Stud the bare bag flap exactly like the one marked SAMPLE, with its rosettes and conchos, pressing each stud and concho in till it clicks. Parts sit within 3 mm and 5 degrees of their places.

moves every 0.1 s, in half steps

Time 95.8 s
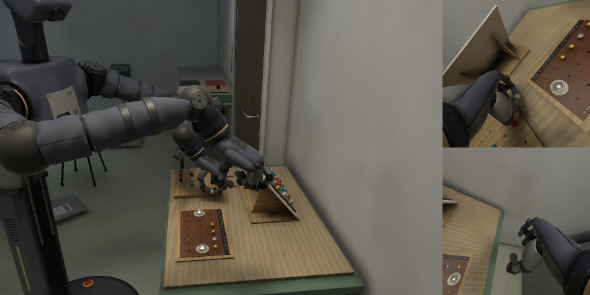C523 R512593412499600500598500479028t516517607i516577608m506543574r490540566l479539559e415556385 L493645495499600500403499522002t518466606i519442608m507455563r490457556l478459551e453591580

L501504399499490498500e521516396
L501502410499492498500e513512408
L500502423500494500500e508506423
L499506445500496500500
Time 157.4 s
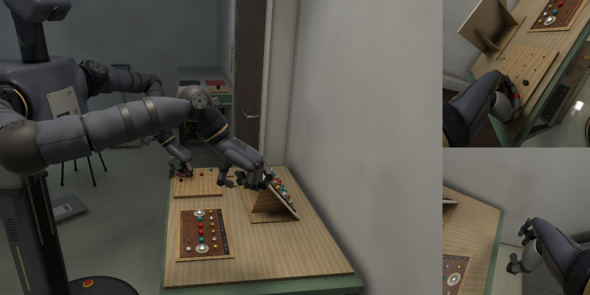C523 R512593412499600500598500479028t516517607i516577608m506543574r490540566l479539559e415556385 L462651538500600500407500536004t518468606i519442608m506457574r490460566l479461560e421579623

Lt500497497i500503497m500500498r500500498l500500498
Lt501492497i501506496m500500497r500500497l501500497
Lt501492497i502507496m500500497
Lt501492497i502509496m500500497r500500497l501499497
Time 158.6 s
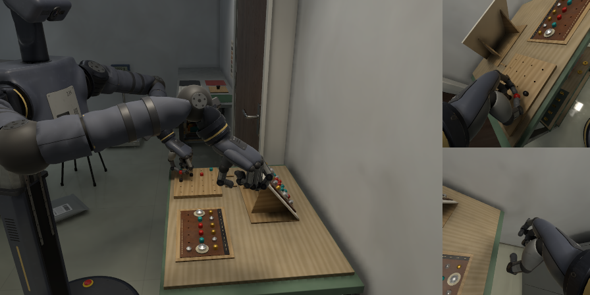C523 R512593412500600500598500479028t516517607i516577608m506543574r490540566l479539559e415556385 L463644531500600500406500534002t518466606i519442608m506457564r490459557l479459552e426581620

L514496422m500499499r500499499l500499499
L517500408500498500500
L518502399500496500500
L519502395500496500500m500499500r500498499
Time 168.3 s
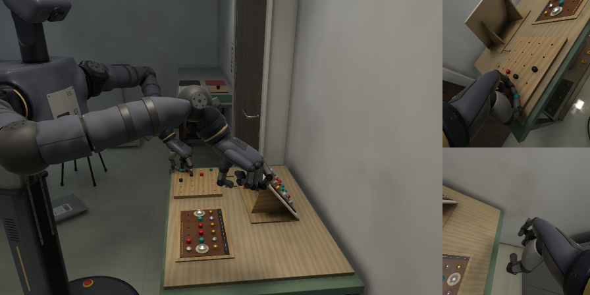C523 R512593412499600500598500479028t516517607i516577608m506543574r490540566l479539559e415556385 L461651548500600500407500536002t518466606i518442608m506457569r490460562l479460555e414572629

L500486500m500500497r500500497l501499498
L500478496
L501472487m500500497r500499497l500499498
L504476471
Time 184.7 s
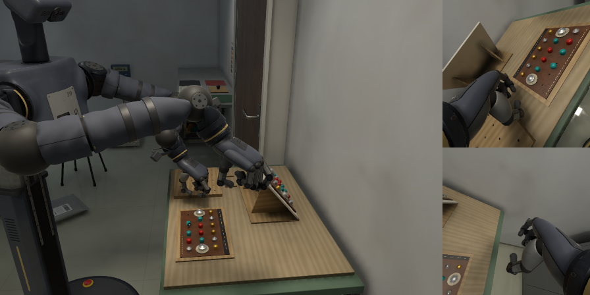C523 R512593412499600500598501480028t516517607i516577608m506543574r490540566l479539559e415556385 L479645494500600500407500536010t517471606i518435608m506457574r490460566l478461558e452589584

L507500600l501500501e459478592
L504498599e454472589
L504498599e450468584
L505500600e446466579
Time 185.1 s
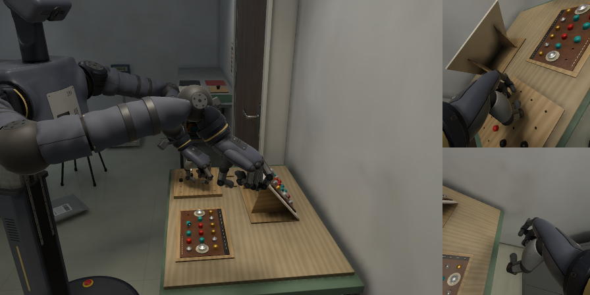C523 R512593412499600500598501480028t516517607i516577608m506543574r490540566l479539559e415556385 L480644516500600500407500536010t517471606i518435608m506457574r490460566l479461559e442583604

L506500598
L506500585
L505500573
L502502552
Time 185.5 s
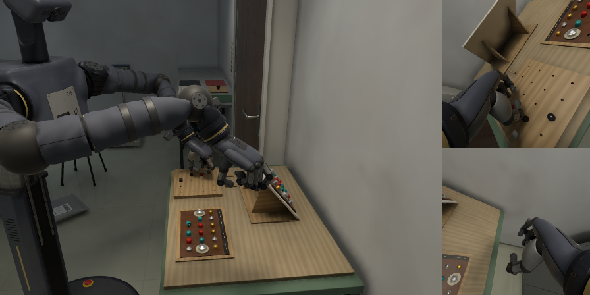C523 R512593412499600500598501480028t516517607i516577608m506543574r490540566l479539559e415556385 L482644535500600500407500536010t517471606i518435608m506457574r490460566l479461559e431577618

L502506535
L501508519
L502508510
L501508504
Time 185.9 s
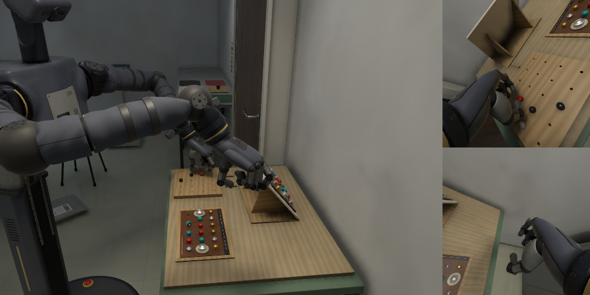C523 R512593412499600500598500479028t516517607i516577608m506543574r490540566l479539559e415556385 L482646540500600500407500536010t517471606i518435608m506457574r490460566l479461559e427576620

L500508500
L497508499
hold
L500502500
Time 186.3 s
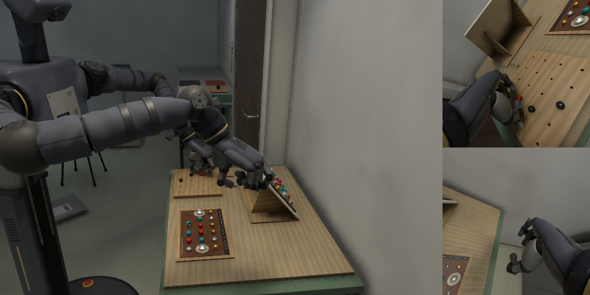C523 R512593412499600500598500479028t516517607i516577608m506543574r490540566l479539559e415556385 L482647540500600500407500536010t517471606i518435608m506457574r490460566l479461559e427576620

hold
hold
hold
L501508502
L499518503t500496500i500504500
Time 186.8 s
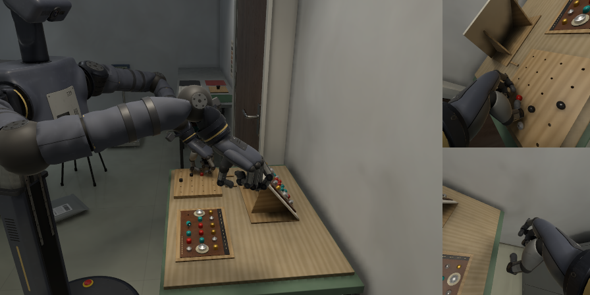C523 R512593412499600500598500479028t516517607i516577608m506543574r490540566l479539559e415556385 L482649540500600500407500536010t517471606i518435608m506457574r490460566l479461559e427577620

L499518503t500495500i500505500
L500510500i500505500
Li501505500
Lt501503500i501505500
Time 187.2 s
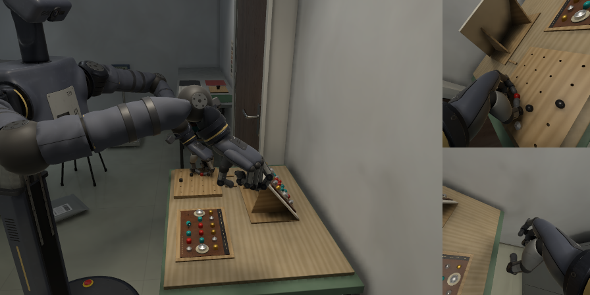C523 R512593412499600500598500479028t516517607i516577608m506543574r490540566l479539559e415556385 L482651540500600500407500536003t517466606i518441608m506457574r490460566l479461559e427578620

Lt500502499i500501499
Lt501497498i501503497m500500498r500500498l500500499
Lt501492496i501506496m500500497r500500497l500500497
Lt501491496m500500497
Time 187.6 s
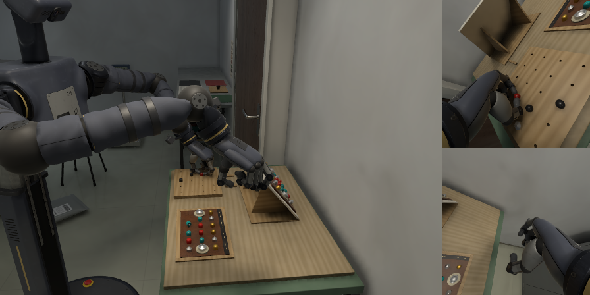C523 R512593412499600500598501479028t516517607i516577608m506543574r490540566l479539559e415556385 L482651540500600500407500536002t518466605i519442607m507457572r490460564l479461557e427578620

Lt501491497i501508497m500500497r500500497l501500497
Li502509496m500500497r500500497
L500494500m500500497r500500497l501499498
L500486500m500500497r500500497l500500498
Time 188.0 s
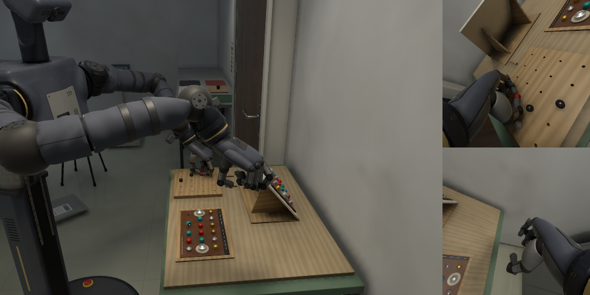C523 R512593412499600500598500479028t516517607i516577608m506543574r490540566l479539559e415556385 L482650540500600500407500536002t518466606i519442608m507456568r490460560l479460554e427578620

L500476494
L497472486t501491496i501509495m500500497r500499497l500500498
L497476474
L497484458
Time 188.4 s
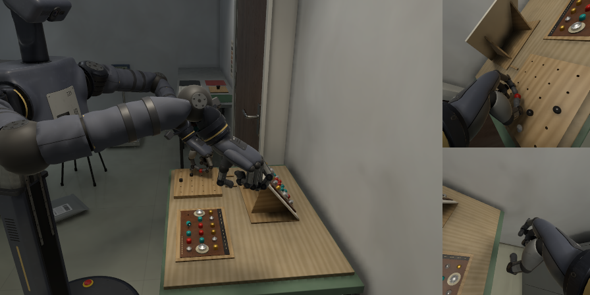C523 R512593412500600500598500479028t516517607i516577608m506543574r490540566l479539559e415556385 L481645536500600500407500536002t518466606i520442608m507456565r491459557l479460552e429577619

L496492437m500499498r499499499l500499499e544512463
L494496421
L493500407
L491502399r500499499l500499499
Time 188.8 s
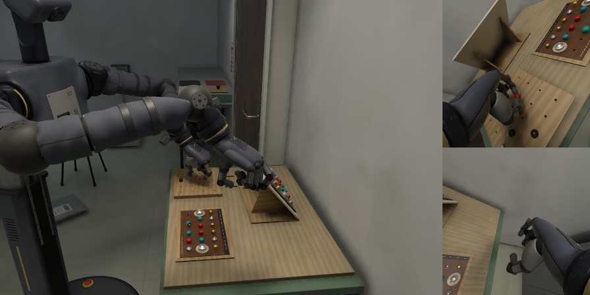C523 R512593412499600500598500479028t516517607i516577608m506543574r490540566l479539559e415556385 L480644521500600500407500536002t518466606i520442608m507455563r490458557l478459552e439582608

L492502396
L492502396e552528409
L492504396e546526404
L492502396e539524403
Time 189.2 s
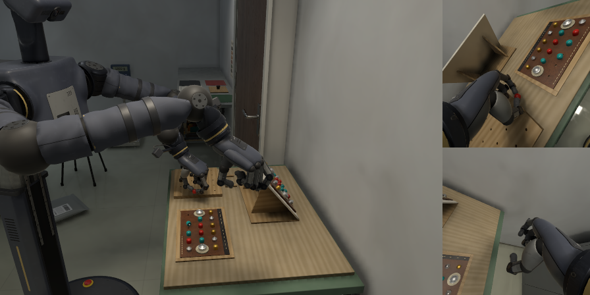C523 R512593412499600500598500479028t516517607i516577608m506543574r490540566l479539559e415556385 L478645496499600500407499536002t518466606i520442608m507455563r490458556l478458551e450589588

L492502396e532522401
L491502399e525516401
L490502410
L494502426
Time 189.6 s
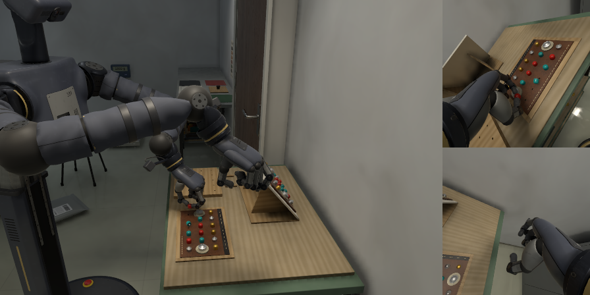C523 R512593412499600500598500479028t516517607i516577608m506543574r490540566l479539559e415556385 L476645475499600500407499536002t518466606i520442608m507455563r490458556l478458551e456592567

L495504446
L498508465
L499508479
L498508490
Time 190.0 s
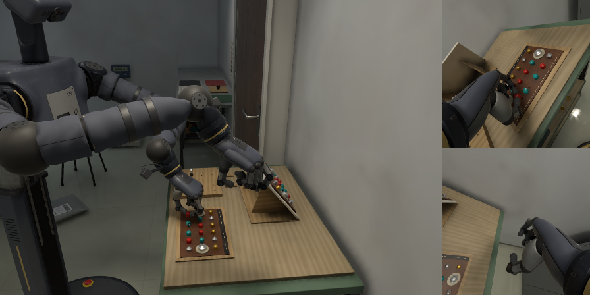C523 R512593412499600500598500479028t516517607i516577608m506543574r490540566l479539559e415556385 L476647467500600500407500536002t518466606i520442608m507455563r490458556l478458551e456595558

L499508498
L500510500
L500508500
L498504501
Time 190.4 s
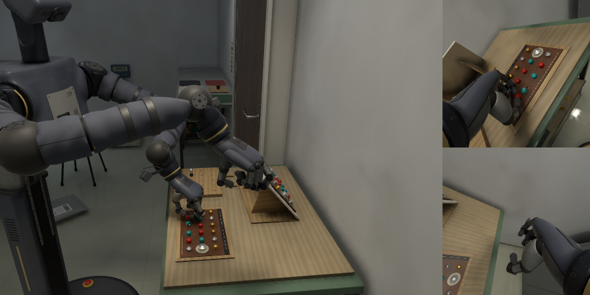C523 R512593412499600500598500479028t516517607i516577608m506543574r490540566l479539559e415556385 L476649467500600500407500536002t518466606i520442608m507455563r490458556l478458551e455596558

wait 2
L500500500
hold
L500502500
L501508502
L502512506
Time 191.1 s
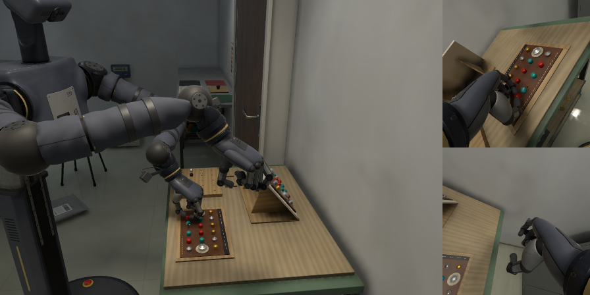C523 R512593412499600500598501479028t516517607i516577608m506543574r490540566l479539559e415556385 L476650467500600500407500536002t518466606i520442608m507455563r490458556l478458551e455596558

L502514506
L501512502
hold
L500504500
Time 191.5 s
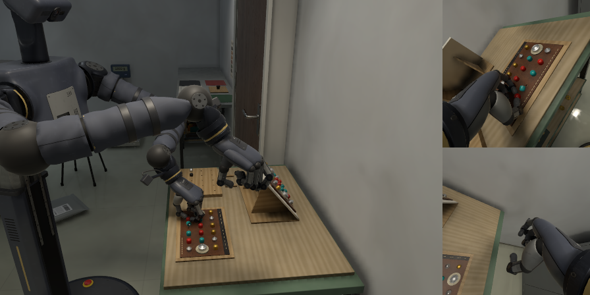C523 R512593412500600500598500479028t516517607i516577608m506543574r490540566l479539559e415556385 L476652468500600500407500536002t518466606i520442608m507455563r490458556l478458551e455597558

hold
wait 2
L500514500t502489495i501512493r500499500e500500500
L500524500i501512492e497504499
L499526503e496506500
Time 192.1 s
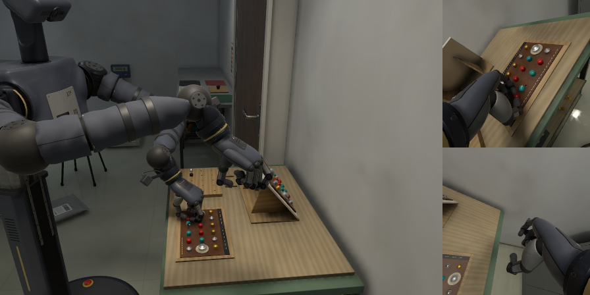C523 R512592412500600500598500480028t516517607i516577608m506543574r490540566l479539559e415556385 L476652468500600499407501536002t517466606i518442607m507455563r490457556l478458551e455597558

Lt501488495i502512494
L501524502
hold
hold
L501512502t501494498i501507498
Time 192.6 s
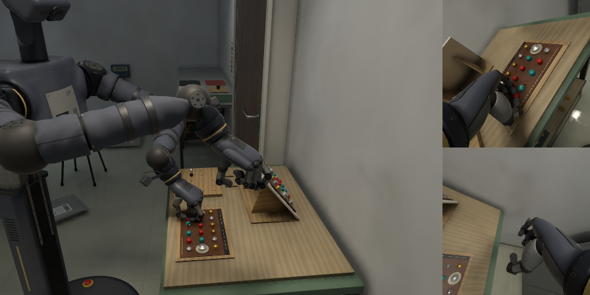C523 R512592413500600500598500480028t516517607i516577608m506543574r490540566l479539559e415556385 L476653468501600499407501536002t517466605i518442607m507455563r490457556l478458551e455597558

L501504502t499500500i500501500
L501500502t500502500i500499500
L501496502t500504501i500497499
L501490502t500504501i499496499
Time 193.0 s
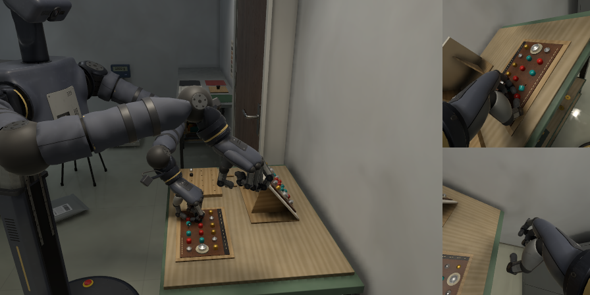C523 R512593412499600500598501479028t516517607i516577608m506543574r490540566l479539559e415556385 L476652468500600500407500536005t517468606i518441607m507455563r490457556l478458551e455597558

L501482502t500503500
L500474504t500501500i499497501m500501505r500502503l500501504
L500472511i499497501m500500506r500501503l500501503
L499476526m500500506r500502507l501502506
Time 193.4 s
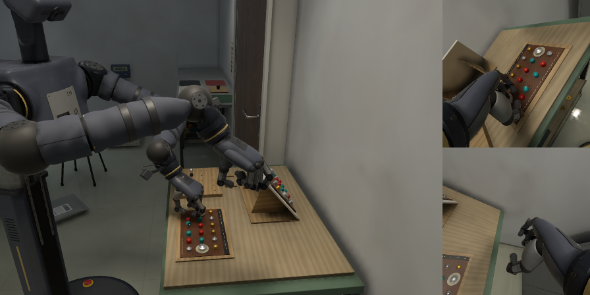C523 R512593412499600500598500479028t516517607i516577608m506543574r490540566l479539559e415556385 L476647469500600500407500536010t517471606i518436607m507456567r490458559l478459553e456595560

L496482542m500500506r500500504l500501503
L495490562m500501505r500500504l500500503e498486558
L493496575r500500502l500500502
L494498588r500500502
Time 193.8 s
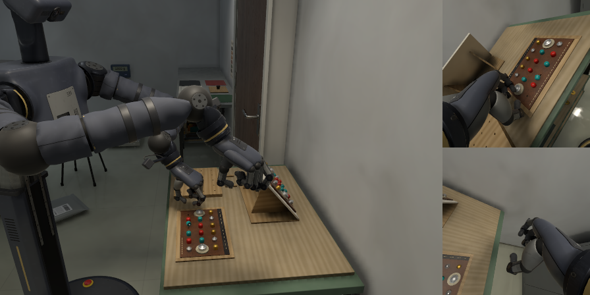C523 R512593412499600500598501480028t516517607i516577608m506543574r490540566l479539559e415556385 L475645482500600500407500536010t517471606i517435608m507457573r490459564l478460558e455592572

L495500596
L494500600r500501501l501500501e468480597
L492500601r500501501e462474595
L492500599t500501500r500501501e455470593
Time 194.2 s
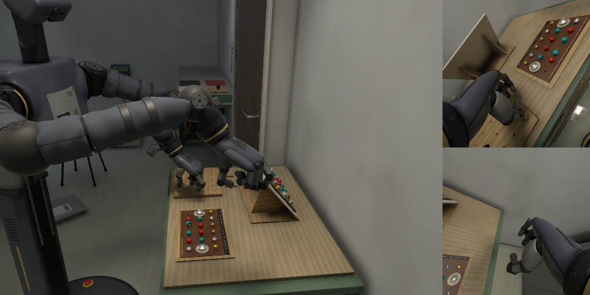C523 R512593412499600500598501480028t516517607i516577608m506543574r490540566l479539559e415556385 L474645500500600500407500536010t517471606i517435608m507457574r490459565l479461559e448588593

L492500599
L494500598
L494500598
L494498600
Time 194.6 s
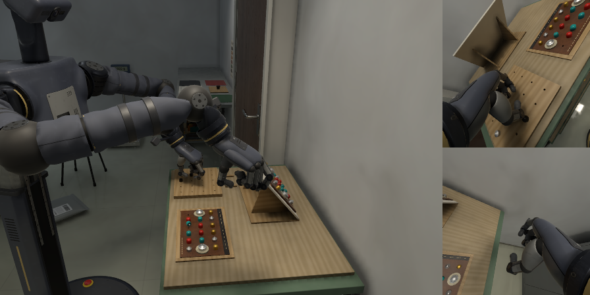C523 R512593412499600500598501480028t516517607i516577608m506543574r490540566l479539559e415556385 L472645525500600500407500536011t517472606i517435608m507457574r490460566l479460559e435581612

L494500598
L493500586
L495500572
L496502553
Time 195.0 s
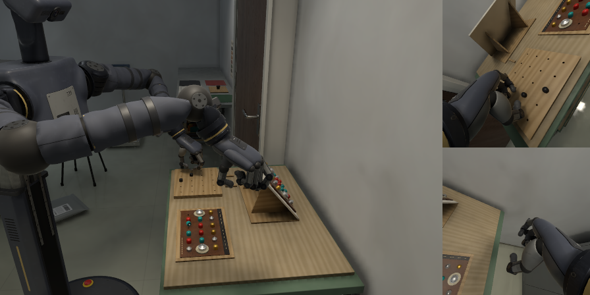C523 R512593412499600500598500480028t516517607i516577608m506543574r490540566l479539559e415556385 L471644544500600500407500536011t517472606i517435608m507457574r490460566l479460559e420573625

L498506535
L499508520
L500508511
L500508504
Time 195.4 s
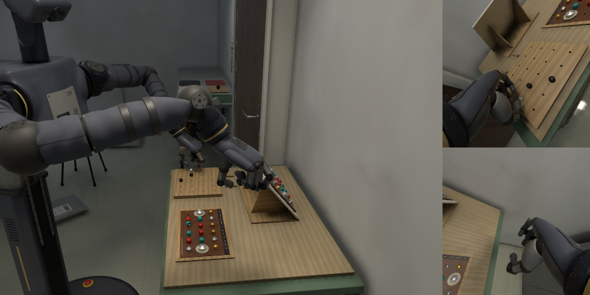C523 R512593412499600500598501479028t516517607i516577608m506543574r490540566l479539559e415556385 L471646549500600500407500536011t517472606i517435608m507457574r490460566l479460559e416571628

L500510500
hold
L500504500
hold
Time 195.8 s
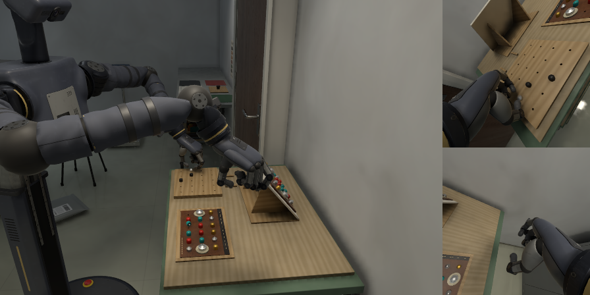C523 R512593412499600500598501479028t516517607i516577608m506543574r490540566l479539559e415556385 L471647549500600500407500536011t517472606i517435608m507457574r490460566l479460559e417572628

hold
hold
L500510500
L500518500t500496500i500504500
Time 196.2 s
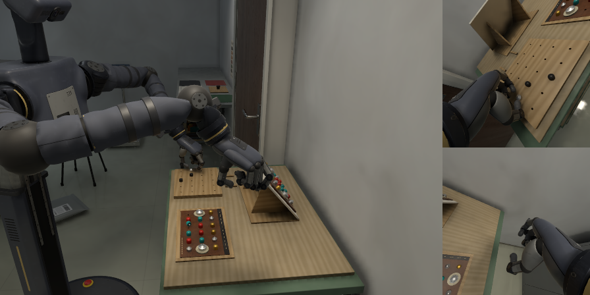C523 R512593412500600500598500479028t516517607i516577608m506543574r490540566l479539559e415556385 L471649549500600500407500536011t517472606i517435608m507457574r490460566l479460559e417572627

L498516501t500495500
L498510501i500505500
Li500505500
Lt500498500i500505500
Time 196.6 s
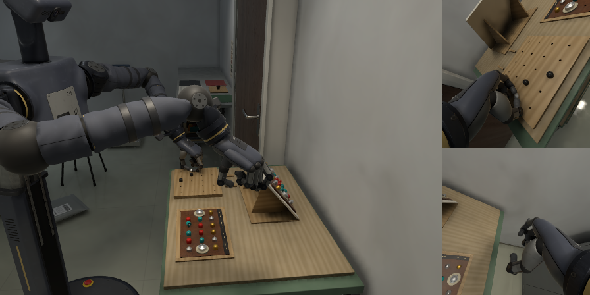C523 R512593412499600500598500479028t516517607i516577608m506543574r490540566l479539559e415556385 L471651549500600500407500536003t517467606i518441608m507457574r490460566l479460559e417573627

Lt500503500i500501500
Lt501499498i501503498m500500499r500500499
Lt501494497i501506496m500500497r500500497l500500497
Lt501492496i501508495
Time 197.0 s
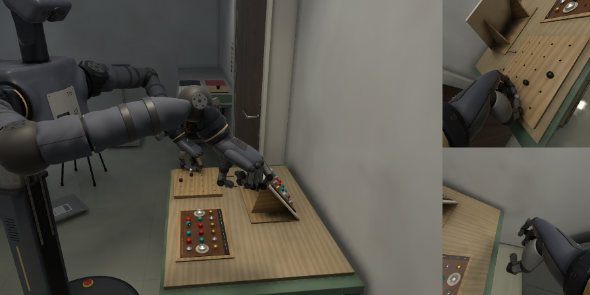C523 R512593412499600500598501479028t516517607i516577608m506543574r490540566l479539559e415556385 L471651549500600500407500536002t518467605i518442607m507457572r490460564l479460557e417573627

L500500500i501507496m500500497r500500497
Lt501492497i502509496m500500497r500500497l501500498
L500492500m500500497r500500497l501499498
L499486498m500500497r500500497l500499498
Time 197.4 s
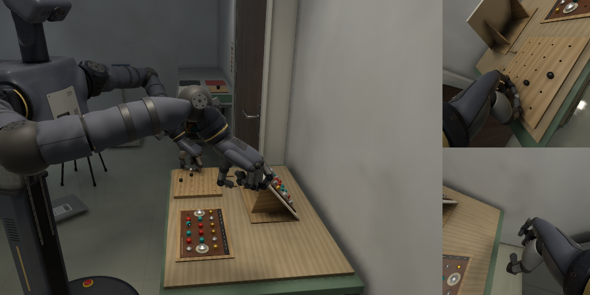C523 R512593412499600500598501479028t516517607i516577608m506543574r490540566l479539559e415556385 L471650549500600500407500536002t518466606i519442608m507457568r490460560l479460555e417573627

L500478494500502500500m500500497r500500497l500500498
L501472487500504500500m500500497l500500498
L503476473500510500500e518494491
L503484456500514500500m500499498r499499499l500499498
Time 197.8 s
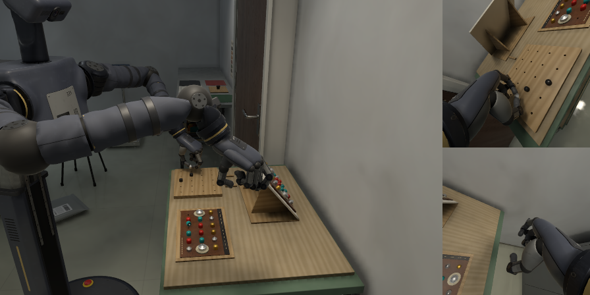C523 R512593412500600500598500479028t516517607i516577608m506543574r490540566l479539559e415556385 L471645546500600500408500539002t518466606i519442608m507457565r491460558l479460553e418571627

L504490437500516500500
L505496421500516500500
L507500408500516500500m500499499r500499499l500499499
L506502400500518500500
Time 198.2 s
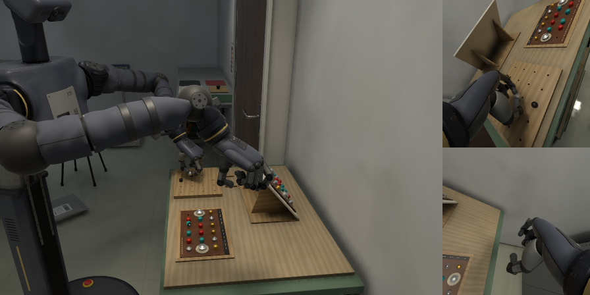C523 R512593412499600500598500479028t516517607i516577608m506543574r490540566l479539559e415556385 L472644527500600500414500552002t518466606i519442608m507455563r490459557l478458551e430577618

L506502395500518500500
L506504395500516500500r500498499e568526424
L506504395500516500500e564520419
L506502395500518500500e555520418
